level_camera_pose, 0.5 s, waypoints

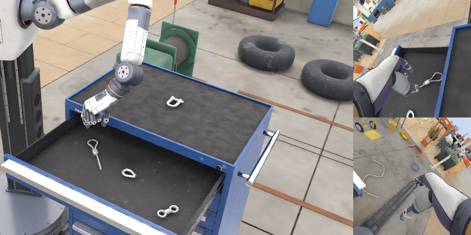R -601 637 1063, 0 100 0, -10 0 -99, 96, tips 15 -12 123, 21 106 124, 4 106 125, -13 107 122, -28 104 102. L -178 854 1207, 0 100 1, 95 -1 32, 23, tips 15 -21 124, 15 -74 125, 6 -43 74, -9 -40 66, -21 -39 60. Base. Camera 1835, 6 55 83, 99 -12 0
R350659516500600500490500401096t500500500i500500500m500500500r500500500l500500500 L455713552500600501595499532023t500500500i500500500m500500500r500500500l500500500 B500500500

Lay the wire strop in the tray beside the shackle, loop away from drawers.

L456739552500600500595500532023i500501500m500499500r500500499
